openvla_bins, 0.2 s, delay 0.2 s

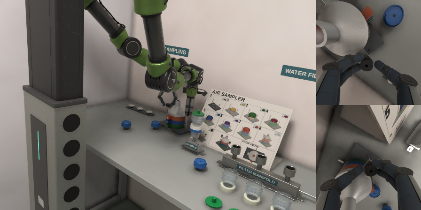R 169 37 1455, -11 97 24, -15 22 -96, 22, tips 0 -19 144, 12 16 145, -12 24 147. L 57 -7 1561, -4 95 30, -100 -5 4, 24, tips 0 21 144, 12 -19 146, -12 -21 146. Base. Camera 582, 9 -95 -30

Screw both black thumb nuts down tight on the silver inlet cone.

128 128 128 128 128 128 73 128 128 128 128 125 128 128 127 128 128 128 128 128 128 128 74 128 129 128 128 128 128 128 129 128 128 128 128
